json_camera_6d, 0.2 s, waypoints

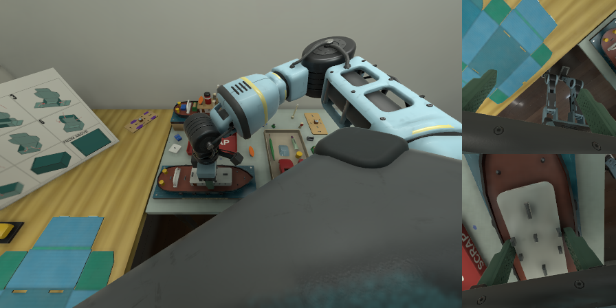R -66 74 520, 0 58 81, 0 81 -58, 66. L -407 55 101, 0 58 82, 84 -44 31, 110. Base. Head -32 54. Camera 517, 0 -58 -81
{"right": {"position": [-0.066, 0.074, 0.520], "rotation": [1.000, 0.002, 0.003, 0.000, 0.815, -0.580], "gripper": 0.066}, "left": {"position": [-0.407, 0.055, 0.101], "rotation": [-0.535, -0.689, 0.489, 0.845, -0.436, 0.310], "gripper": 0.110}, "base": [0.000, 0.000, 0.000], "head": [-0.565, 0.950]}

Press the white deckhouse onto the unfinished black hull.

{"right": {"position": [-0.066, 0.073, 0.519], "rotation": [1.000, 0.002, 0.002, -0.001, 0.814, -0.581], "gripper": 0.071}, "left": {"position": [-0.407, 0.055, 0.102], "rotation": [-0.535, -0.688, 0.490, 0.845, -0.436, 0.310], "gripper": 0.110}, "base": [0.000, 0.000, 0.000], "head": [-0.565, 0.950]}
